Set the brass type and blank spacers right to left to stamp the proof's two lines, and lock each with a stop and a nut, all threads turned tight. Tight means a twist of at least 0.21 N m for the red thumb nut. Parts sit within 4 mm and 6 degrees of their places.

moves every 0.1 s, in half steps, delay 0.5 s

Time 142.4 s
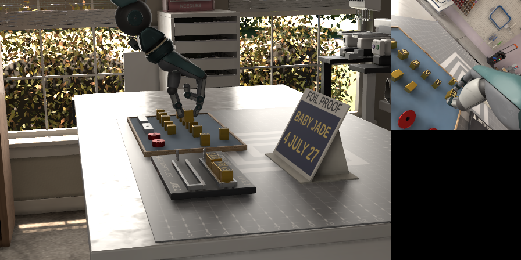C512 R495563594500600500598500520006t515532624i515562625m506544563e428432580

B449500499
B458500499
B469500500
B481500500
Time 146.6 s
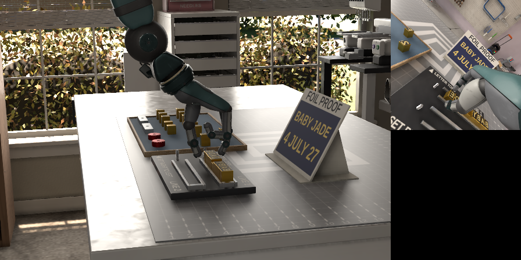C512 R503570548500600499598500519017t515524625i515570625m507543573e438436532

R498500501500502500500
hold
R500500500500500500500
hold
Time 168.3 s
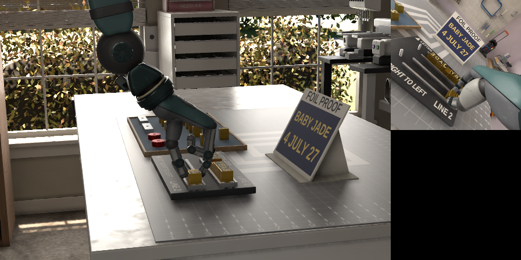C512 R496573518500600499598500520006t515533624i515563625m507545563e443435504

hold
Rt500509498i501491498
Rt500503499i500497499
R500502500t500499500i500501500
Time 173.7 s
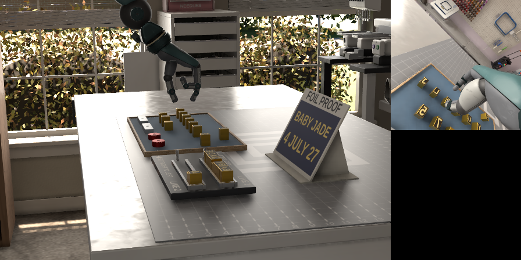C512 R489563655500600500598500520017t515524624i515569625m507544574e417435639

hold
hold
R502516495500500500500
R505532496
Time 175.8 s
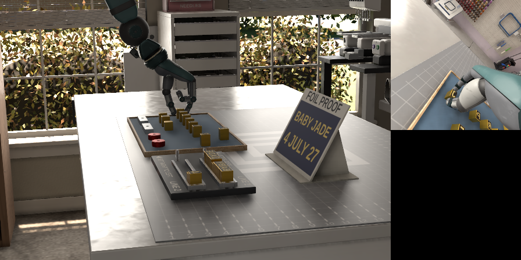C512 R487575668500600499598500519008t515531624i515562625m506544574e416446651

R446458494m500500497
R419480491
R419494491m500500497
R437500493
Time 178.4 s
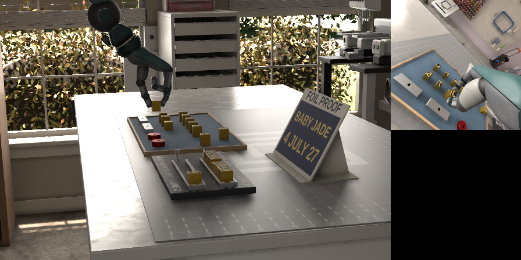C512 R475563624500600500598500520006t515532624i516562625m506544563e420427609

B428500500
B430500500
B432500501
B435500501
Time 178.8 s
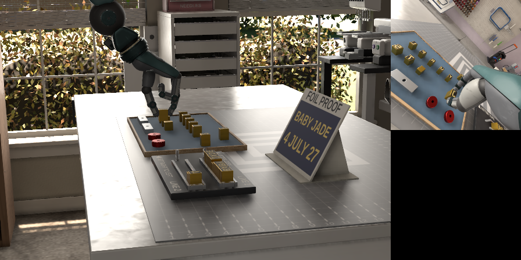C512 R480563598500600500598500520006t515532624i516562625m506544563e426427579

B439500500
B444500500
B449500500
B455500500
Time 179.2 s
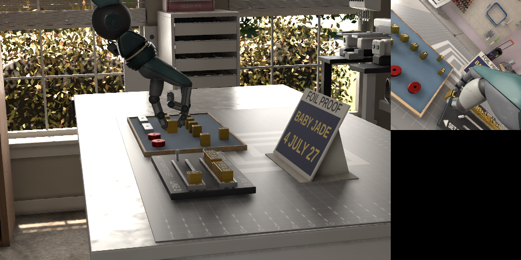C512 R486563568500600500598500520006t515532624i516562625m506544563e432427549

B461500500
B468500500
B475500500
B483500500
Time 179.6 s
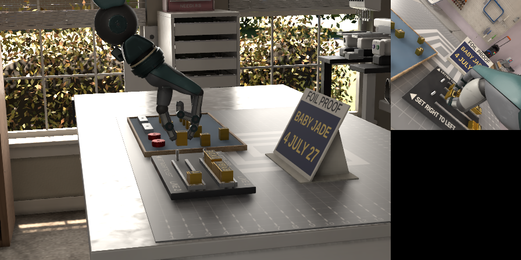C512 R491563543500600500598500520006t515532624i516562625m506544563e437427525

B491500500
hold
hold
hold
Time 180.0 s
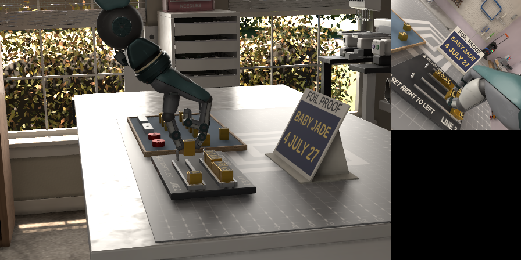C512 R495563527500600500598500520006t515532624i516562625m506544563e440427511

hold
hold
R498506494
R498516490500502500500
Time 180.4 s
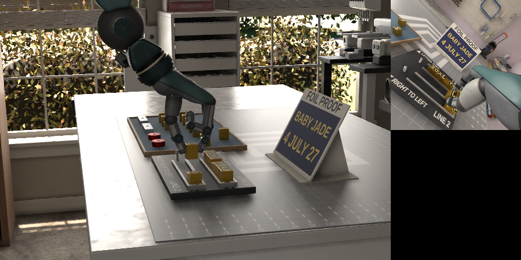C512 R495563524500600500598500520006t515532624i516562625m506544563e440427509

R498530490500504500500
R500538494502504499500
R501534497
R500524500
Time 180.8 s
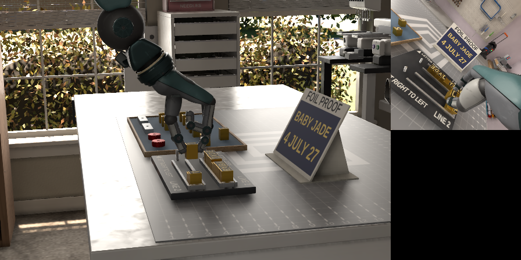C512 R495564523500600500598500520006t515532624i516562625m506544563e440427509

R499512498
R500506496
R500504496
R501502497
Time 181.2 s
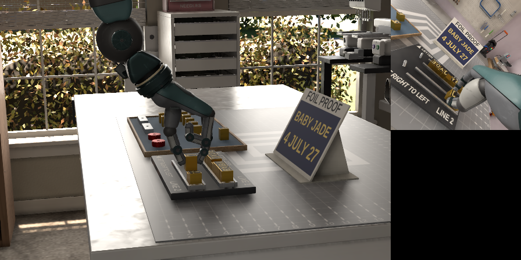C512 R495570522500600501598500518006t515532624i516562625m506544563e442434508

R500502500
R500500500
hold
hold
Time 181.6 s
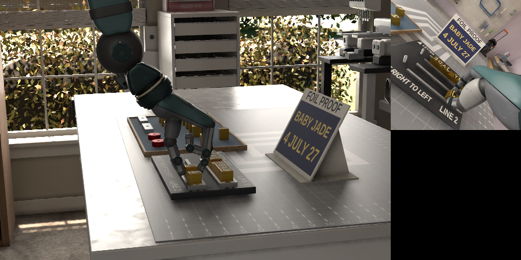C512 R495573522500600500598500518006t515532624i516561625m506544563e443436508

Rt501509498i501491498m500501500
Rt500503499i500497499
R500502500t500499500i500501500m500499500
Rt500497500i500503500m500499500
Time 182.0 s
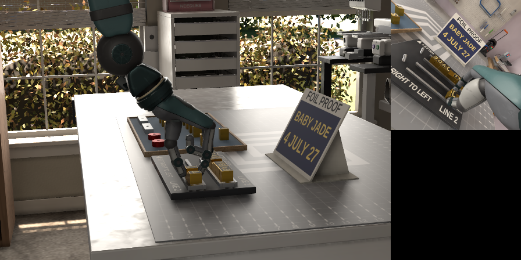C512 R495573521500600500598500518007t515531624i516562625m506545563e443436508

Rt500495500i500505500
Rt500494500i500506500m500501504
Rt500496500m500500504
Rm500500506
hold
R500498500m500500502
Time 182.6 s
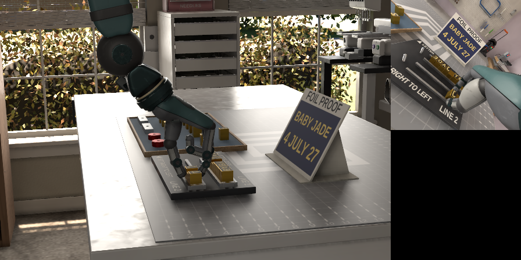C512 R495573521500600500598500518011t515528624i515565625m506544563e443436508

R500494500m500500502
R498484501m500500502
R501472502m500500502
R512458504500498500500m500500502
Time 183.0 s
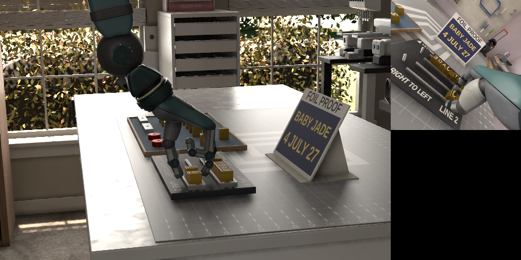C512 R495573521500600500598500518017t515525624i516569625m506544569e443436508

R527454509m500500502
R552468516m500500502
R574486522500498500500m500500502
R574498522
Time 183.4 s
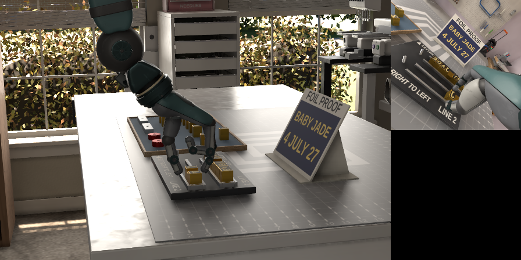C512 R495570522500600500598500518017t515524624i516570625m506544571e442433508

R559498519
R532498511
hold
hold
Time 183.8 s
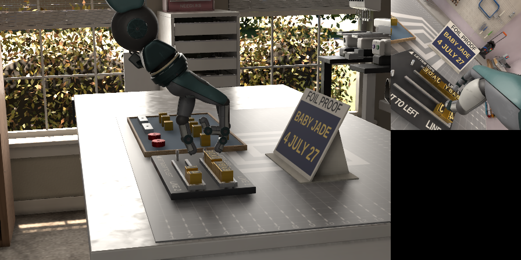C512 R508563525500600500598500519017t515524624i516570625m506543574e441431508

hold
B505500500
B514500500
B524500500
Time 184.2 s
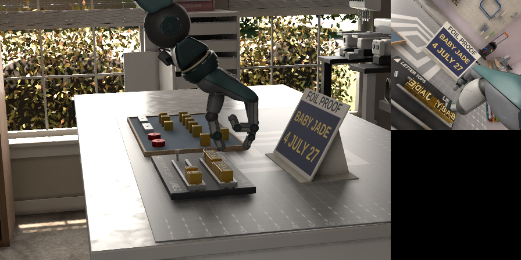C512 R514563527500600500598500519017t515524624i516570625m506543574e442435509

B534500500
B542500500
B550500500
B556500499
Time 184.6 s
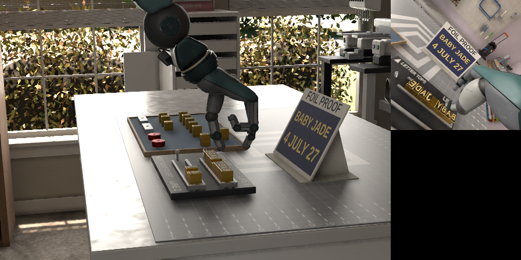C512 R513563529500600501598500519017t515524624i516570625m506543574e442434512

B562500499
B566500499
B568500500
B569500500
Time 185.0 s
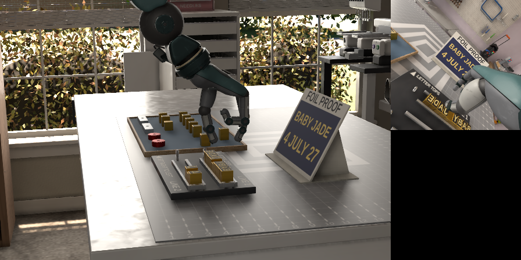C512 R509563549500600500598500519017t515524624i516570625m506543574e438434528

B569500500
B567500499
B563500499
B559500500
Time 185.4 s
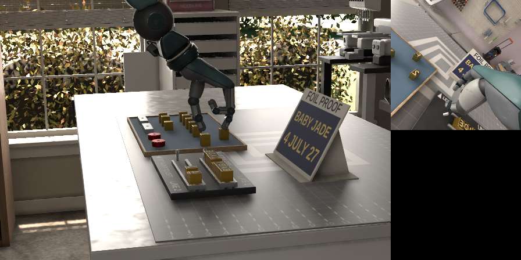C512 R504563574500600500598500519017t515524624i516570625m506543574e433434556

B553500500
B546500500
B537500500
B528500500
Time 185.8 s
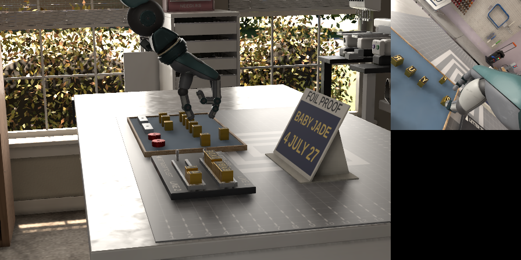C512 R499563602500600500598500519017t515524624i516570625m506543574e427434584

B518500500
B508500500
hold
hold
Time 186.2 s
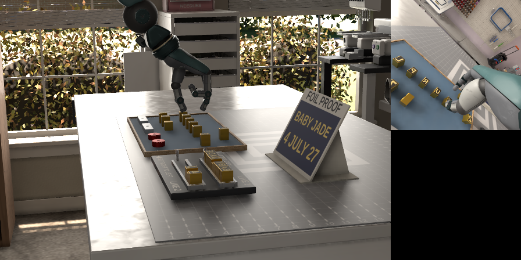C512 R494563623500600500598500519017t515524624i516570625m506543574e423434604

R505516496 B500500500
R509532494
R507542495
R503544497
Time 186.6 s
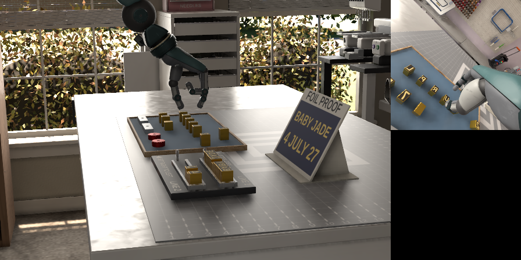C512 R494563626500600500598500519017t515524624i516570625m506543574e423434608

R501534497500500500500t501504499i500496499
R500522500t500504500i499496500
R501512502
Rt500502501i500497501
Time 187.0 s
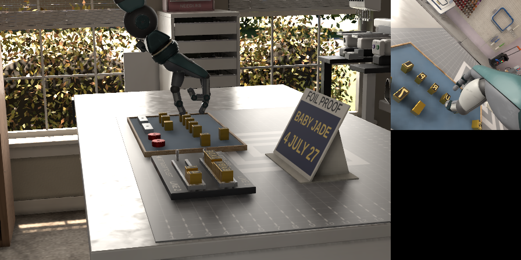C512 R495570625500600500598500519017t515524624i516570625m506543574e424440608

Rt500503500i500496500
R500500500t500504500i500495500
Rt500504500i500494500
Rt500499500i500499500
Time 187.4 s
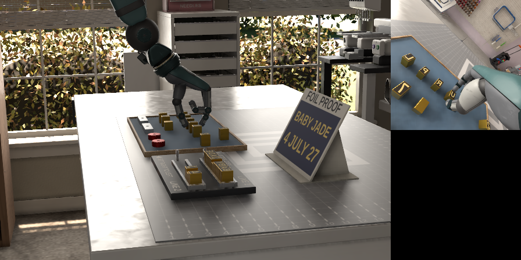C512 R495575625500600500598500519012t515528624i515566625m506543574e424446608

Rt501504499i501495498
Rt501509497i502491496m500500497
R500498500t501513496i502488496
R500486500m500500497
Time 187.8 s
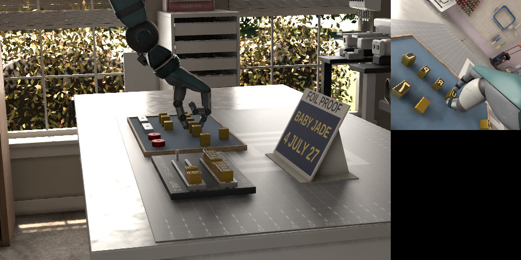C512 R495575625500600500598500519008t515530625i515562626m506543574e424446608

R497470499m500500497
R488452498m500500497
R475442497m500500497
R444458494
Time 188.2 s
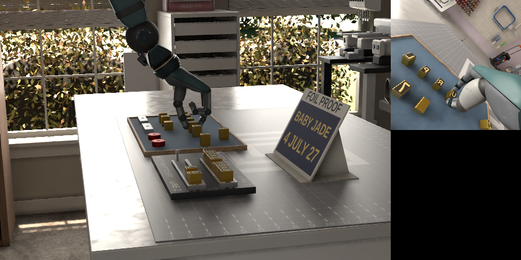C512 R495574625500600500598500519006t515531624i516561625m506544572e424446608

R417482492m500500497
R417496492500498500500
R433498494
R462500498i502488496m500500497
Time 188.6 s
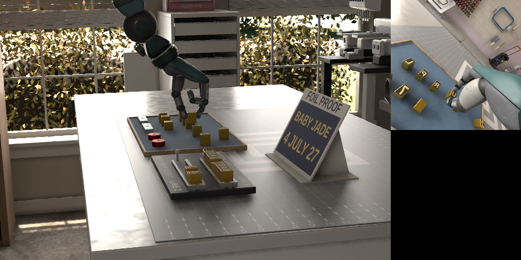C512 R493566625500600500598500519006t515531624i516561625m506544568e423436608

hold
hold
R500500500m500501499
hold
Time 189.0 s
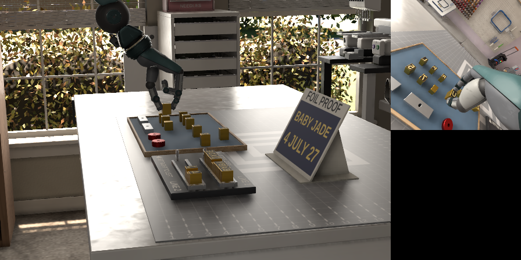C512 R477563623501600500598499520006t515531624i516561625m507544566e421427608

B495500500
B486500500
B475500500
B466500500
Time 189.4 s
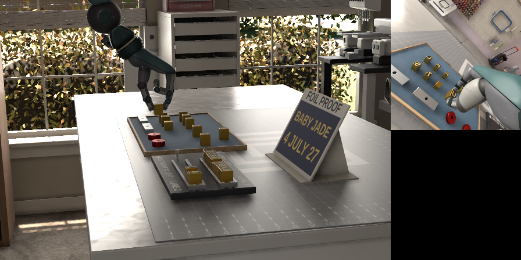C512 R475563623500600500598500520006t515531624i516561625m507544563e420427608

B457500500
B449500500
B442500500
B437500499
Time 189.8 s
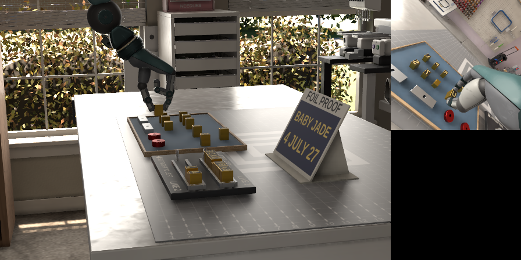C512 R477563616500600500598500520007t515531624i516561625m507545563e422427603

B433500499
B431500499
B431500500
B433500500
